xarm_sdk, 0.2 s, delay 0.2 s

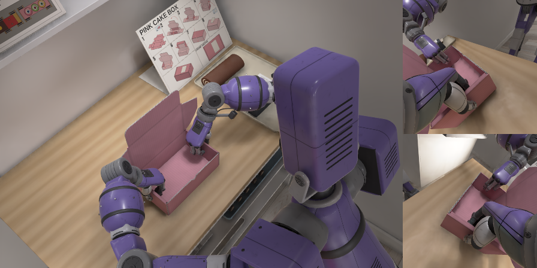R 503 -115 50, 0 -17 -99, 4 98 -17, 6, tips 15 36 123, 23 56 123, 7 56 123, -10 44 56. L 514 128 47, 2 12 -99, 24 96 12, 4, tips 16 -35 125, 22 -55 124, 7 -53 123, -10 -43 55. Base. Camera 0 474 1178, 39 -45 -80, -78 -63 -2
right.set_servo_cartesian([503.1, -115.4, 49.9, -170.3, 0.5, 177.7])
right.set_gripper_position(49)
right.move_thumb(14.9, 35.6, 123.4)
right.move_index(22.9, 56.1, 123.2)
right.move_middle(7.3, 56.3, 123.2)
right.move_ring(-10.4, 44.1, 55.9)
left.set_servo_cartesian([514.3, 127.9, 47.1, 173.2, -0.6, 166.2])
left.set_gripper_position(39)
left.move_thumb(16.2, -34.5, 124.6)
left.move_index(22.4, -55.2, 124.2)
left.move_middle(6.5, -52.6, 123.4)
left.move_ring(-10.1, -42.9, 55.5)
base.move(0.0, 0.0, 0.0)

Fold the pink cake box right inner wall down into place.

right.set_servo_cartesian([501.9, -116.8, 46.0, -173.7, -0.3, 177.4])
right.set_gripper_position(0)
right.move_thumb(21.0, 69.5, 105.4)
right.move_index(20.9, 44.4, 118.2)
right.move_middle(5.7, 45.1, 117.5)
right.move_ring(-10.3, 43.3, 55.9)
left.set_servo_cartesian([514.1, 128.1, 43.0, 173.2, -0.8, 166.0])
left.set_gripper_position(2)
left.move_thumb(15.5, -53.2, 117.7)
left.move_index(21.7, -46.7, 121.3)
left.move_middle(6.2, -49.5, 122.2)
left.move_ring(-10.2, -42.7, 56.1)
base.move(0.1, -0.1, 0.0)
